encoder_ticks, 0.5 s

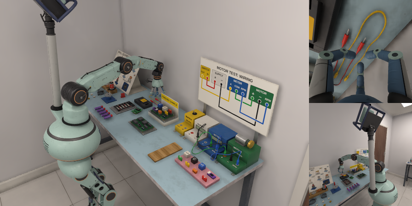R joints -13 68 39 -1 67 13, 669 153 42, 0 0 -100, 100 1 0, 26, tips 0 -21 132, 18 11 133, -18 11 133. Torso joints 299. Base. Camera -390 -1388 998, 49 73 -48, 83 -56 -2
1905,2818,2497,2032,2807,2191,26,0,-21,132,18,11,133,-18,11,133,299,0,0,2048

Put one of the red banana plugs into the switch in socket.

1901,2834,2489,2031,2800,2184,26,0,-21,132,18,11,132,-18,11,133,299,0,0,2048
